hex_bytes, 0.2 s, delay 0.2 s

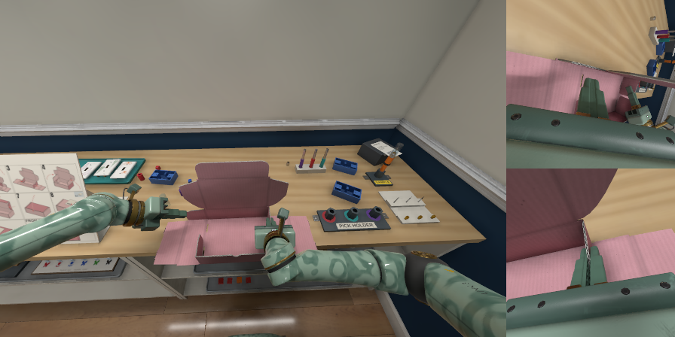R 58 529 298, -3 59 81, 100 -1 4, 2. L -229 480 297, 62 68 39, 73 -68 4, 0. Base. Head -2 43. Camera 571, 0 68 73, 100 0 0

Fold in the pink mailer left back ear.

800800800800800800FFF8907CB86C800800800FFF800800800800800
